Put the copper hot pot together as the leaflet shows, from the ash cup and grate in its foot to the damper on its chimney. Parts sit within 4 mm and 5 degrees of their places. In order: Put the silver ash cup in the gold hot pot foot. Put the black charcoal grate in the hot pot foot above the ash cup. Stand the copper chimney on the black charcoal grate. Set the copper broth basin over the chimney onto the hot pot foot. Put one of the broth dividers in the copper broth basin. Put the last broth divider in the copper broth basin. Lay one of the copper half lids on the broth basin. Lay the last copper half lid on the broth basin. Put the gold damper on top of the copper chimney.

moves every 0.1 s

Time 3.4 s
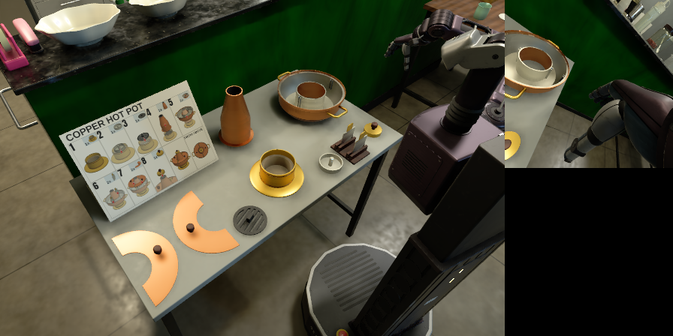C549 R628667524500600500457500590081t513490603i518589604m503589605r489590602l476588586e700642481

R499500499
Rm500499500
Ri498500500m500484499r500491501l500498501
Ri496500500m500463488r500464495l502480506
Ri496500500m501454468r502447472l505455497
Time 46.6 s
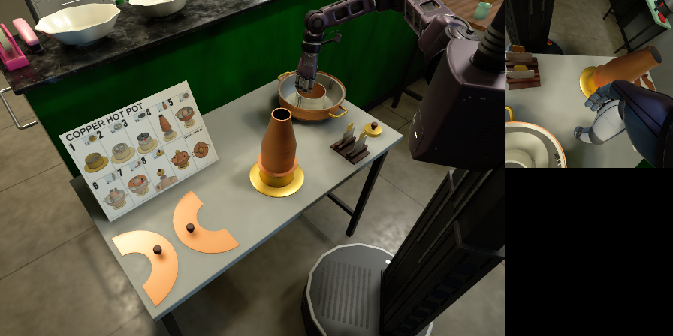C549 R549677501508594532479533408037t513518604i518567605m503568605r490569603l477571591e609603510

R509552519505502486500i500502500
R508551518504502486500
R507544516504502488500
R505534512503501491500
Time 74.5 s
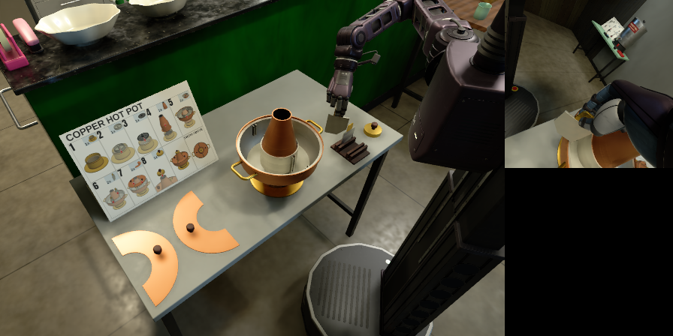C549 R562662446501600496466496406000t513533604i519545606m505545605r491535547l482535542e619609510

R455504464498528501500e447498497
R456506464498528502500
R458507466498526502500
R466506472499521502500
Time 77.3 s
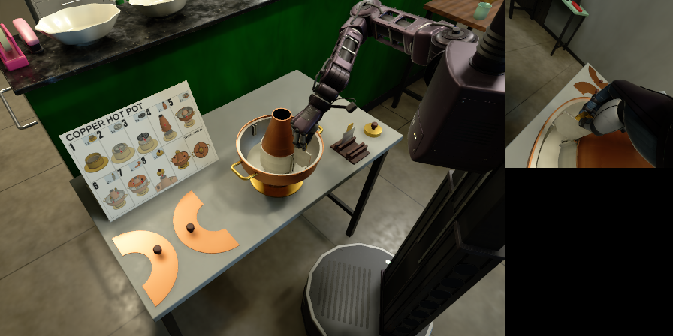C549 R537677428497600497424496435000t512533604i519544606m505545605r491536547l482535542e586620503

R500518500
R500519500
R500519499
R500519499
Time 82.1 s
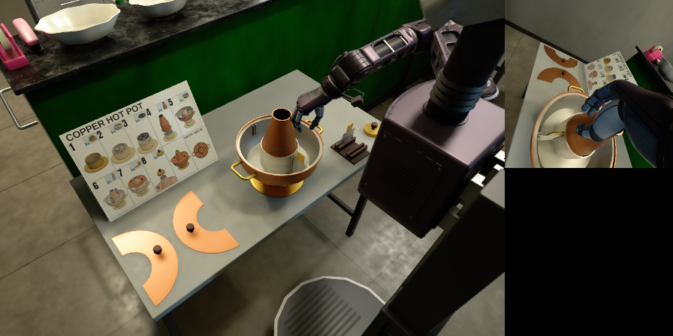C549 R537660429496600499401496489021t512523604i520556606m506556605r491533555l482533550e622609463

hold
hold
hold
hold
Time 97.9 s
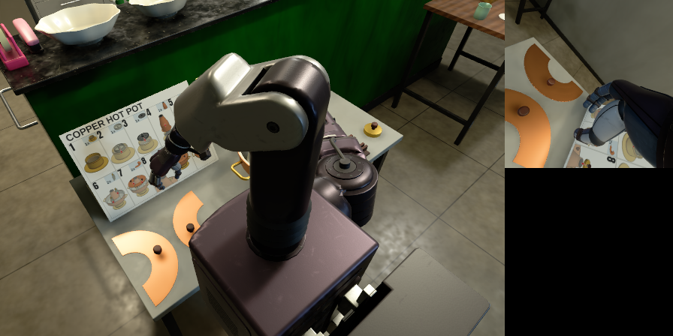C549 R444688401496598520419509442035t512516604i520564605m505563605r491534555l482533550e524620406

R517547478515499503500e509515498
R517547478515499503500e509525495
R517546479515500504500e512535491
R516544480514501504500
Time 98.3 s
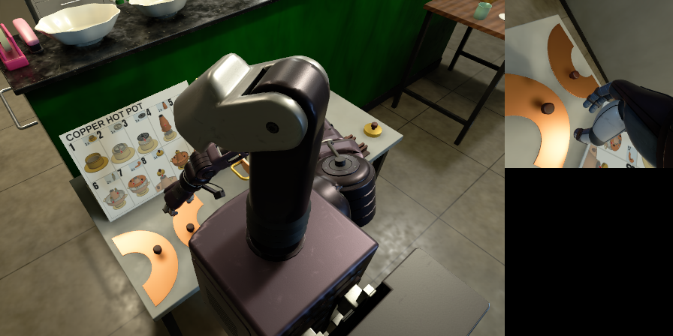C549 R450707394492592539419517444036t512516604i520564605m505563605r491534555l482533550e528629404

R512535484512501503500
R509525488509500502500
R504513494
R501504498502500501500
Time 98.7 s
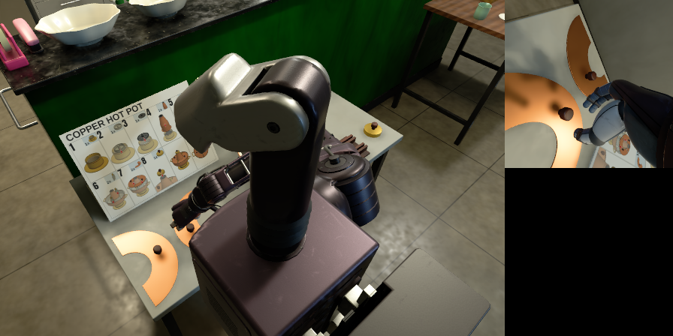C549 R454716390490587548418520446036t512516604i520564605m505563605r491534555l482533550e532641400

hold
hold
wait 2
R500506499
R500512499
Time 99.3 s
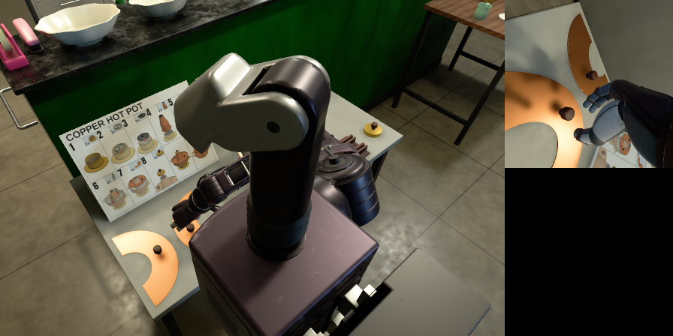C549 R454718390490587549418520447036t512516604i520564605m505563605r491534555l482533550e532641399

R500518499
R500519500t500501500i500499500m500499500
R500518500t501506499i500497499m500497499
R501515499t500501500i500499500m500499500
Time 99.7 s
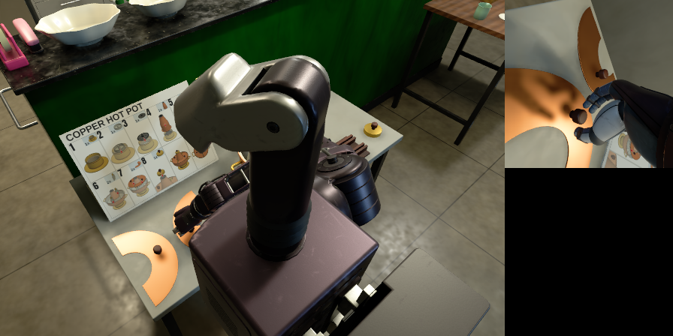C549 R454725390490587549418520447031t513519604i520562605m505562605r491534555l482533550e531646397

R500509499t501506499i500497499m500497499l500500499
Rt500499500i500501500m500501500l501500500
R500500499t500505500i500498500m500497500
Rt500502501i500497501m500496501
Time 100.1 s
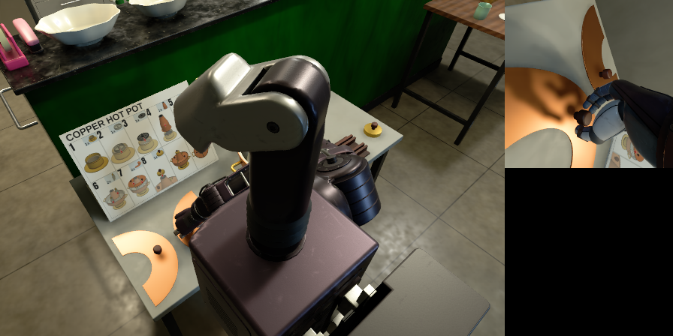C549 R454727390490587549418520447027t513521604i520561605m505560605r491534555l482533550e530647396

hold
Rt500503500i500496500m500495500
Rt500504500i500494500m500495500
Rt500504500i500499500m500494500
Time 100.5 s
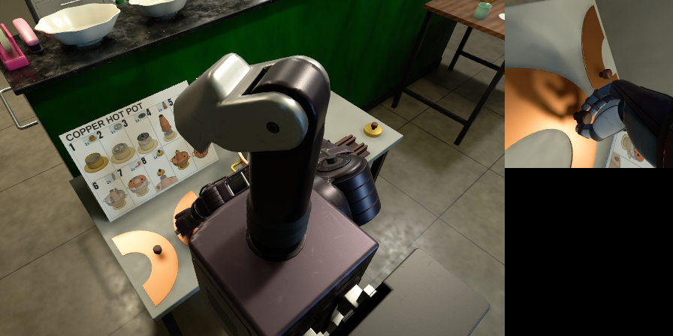C549 R454727390489587549418520447020t513523605i520557606m505555606r491534555l483533550e530647396

Rt500503499i500498499m500498499
Rt501510497i499496498m500496497r500500499l500501499
Rt501516495i499492498m500493496r500500497l500500498
Rt501516495i499492498m500492497
Rt501516495i499491498l501500498
Rr500500498l501500498
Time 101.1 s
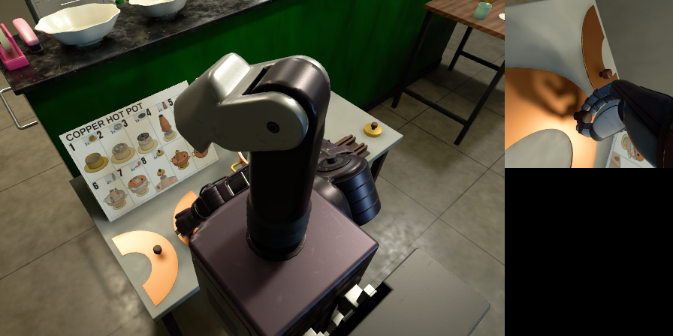C549 R454727390489587548418520447018t513525604i520555605m505554605r492534552l483533547e530647396

Rm499492497r500500498
Rr500500498l500500498
hold
R499495499i499492498r500500498l500500498
R499487499
R499480499
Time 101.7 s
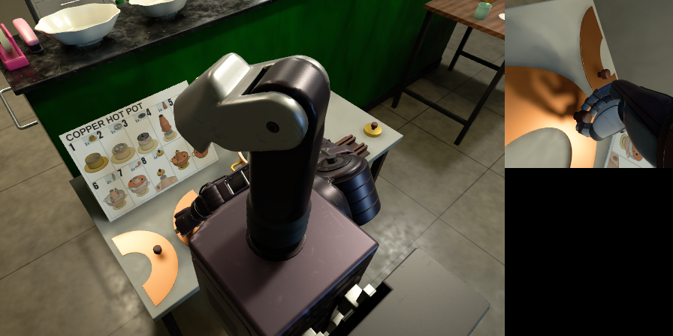C549 R454725390489587548418520447017t514525604i521555605m504554605r492533549l482533544e531646397

R500477499r500501499l500501499
R500481498
R500490498
hold
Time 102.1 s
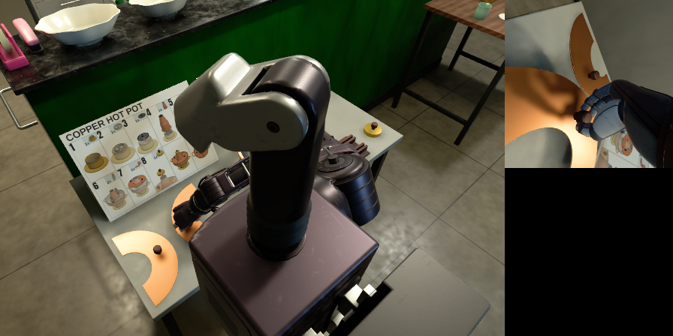C549 R454718390489587549418520447017t514525604i521555605m504554605r492534548l482534544e532642399

Ri498492498r500501499l500501499
hold
R500497499
R503490501
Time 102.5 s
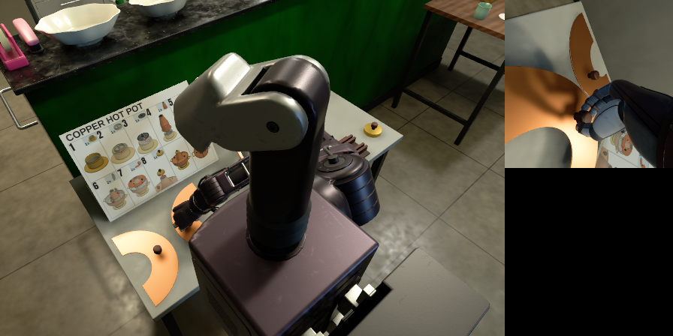C549 R454718390489587548418520447017t514525604i520555605m504554605r492535547l482535543e532642399

R506481504
R511468508500500499500t499516494m501493497r499501499
R515457512e517467514
R517452513500499499500e521461514
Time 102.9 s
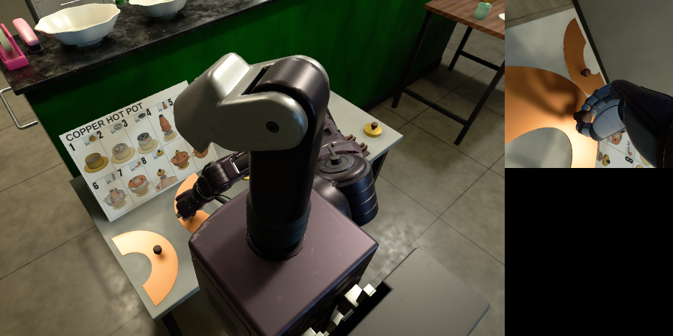C549 R458706394490587548418520447017t514525604i520556605m505554605r491536547l482535543e538634403

R518450513e523462510
R520451515499500499500e527461507
R522453517
R526458520
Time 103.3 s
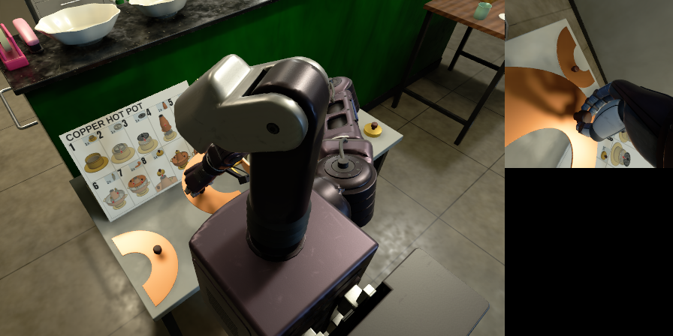C549 R466687400490587548418520446017t513525604i520556605m506554605r491536547l482535543e548619406

R531464524500500498500
R537477528
R540488532499499499500
R541497533
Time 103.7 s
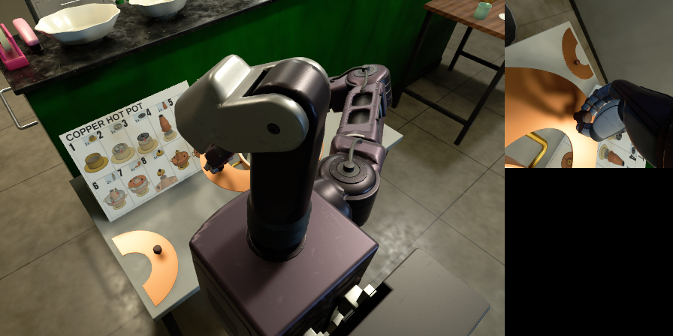C549 R480677411491588547419521445017t513525604i520556605m506554605r491536547l482535543e564610402

R541502533500500499500
R541505532
R539506531500500499500
R531505525500500499500
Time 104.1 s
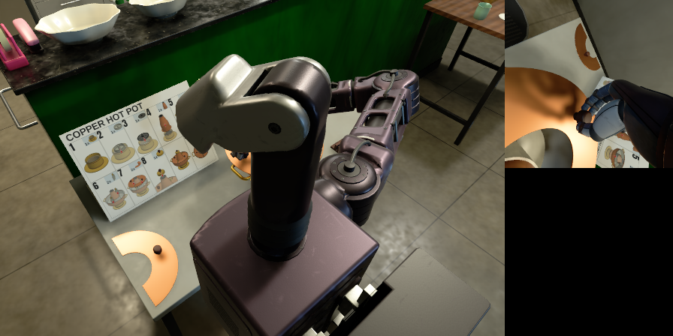C549 R497679425491588546419521445017t513525604i520556605m506554605r491536547l482535543e575610397

R521504517
R511502508
hold
hold
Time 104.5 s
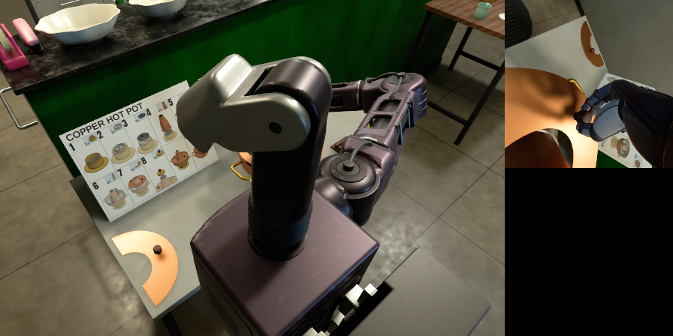C549 R503680430492588546419521445017t513525604i520556605m506554605r491536547l482535543e577610395

hold
R501502500499498501500
R503505502497497502500
R505506504
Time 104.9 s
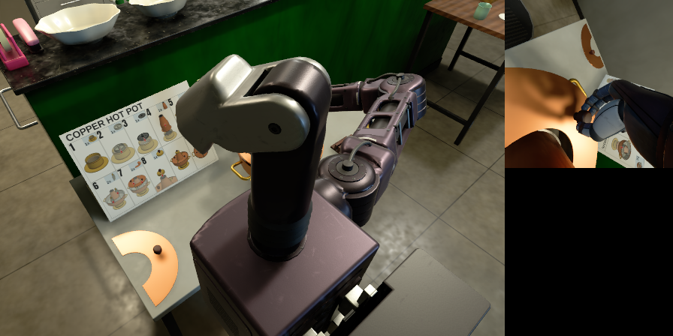C549 R504682430489589543420518442017t513525604i520556605m506554605r491536547l482535543e577611395

R505505504
R504507502500500500500
R502508500
R500509499t499515495
